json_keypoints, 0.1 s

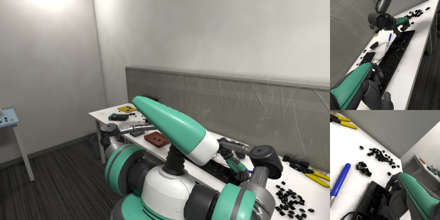R 581 -134 19, -3 -13 -99, -27 -95 13, 9, tips 17 30 106, 18 64 107, 7 43 74, -10 40 65, -21 40 59. L 545 197 86, 0 -1 -100, -70 71 0, 27, tips 17 -18 107, 17 -75 108, 6 -43 74, -10 -40 66, -21 -39 59. Base. Camera -279 -254 702, 76 56 -33, 58 -81 -1
{"right": {"points": [584.1, -118.9, 138.1, 584.7, -120.3, 17.3, 576.9, -148.0, 21.1], "thumb": [17.2, 29.7, 105.8], "index": [18.0, 63.9, 107.2], "middle": [6.6, 43.4, 74.1], "ring": [-9.9, 40.4, 65.2], "little": [-21.5, 39.7, 58.7]}, "left": {"points": [545.5, 197.6, 206.0, 528.5, 213.3, 86.0, 561.4, 180.0, 86.1], "thumb": [16.5, -17.6, 106.6], "index": [16.6, -75.4, 107.8], "middle": [6.2, -43.3, 74.0], "ring": [-9.8, -40.1, 65.8], "little": [-21.4, -39.3, 59.2]}, "base": [0.0, 0.0, 0.000]}

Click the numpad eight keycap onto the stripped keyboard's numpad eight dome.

{"right": {"points": [584.1, -118.4, 136.1, 584.8, -119.4, 15.2, 576.8, -147.9, 19.1], "thumb": [17.5, 29.1, 106.6], "index": [18.1, 64.1, 107.6], "middle": [6.6, 43.5, 73.7], "ring": [-9.9, 40.2, 65.2], "little": [-21.3, 38.7, 59.4]}, "left": {"points": [545.8, 197.1, 206.0, 528.8, 212.9, 86.0, 561.8, 179.4, 86.0], "thumb": [16.4, -17.6, 106.5], "middle": [6.2, -43.3, 74.2], "ring": [-9.9, -40.8, 64.9], "little": [-21.2, -39.3, 59.2]}, "base": [0.0, -0.1, 0.000]}
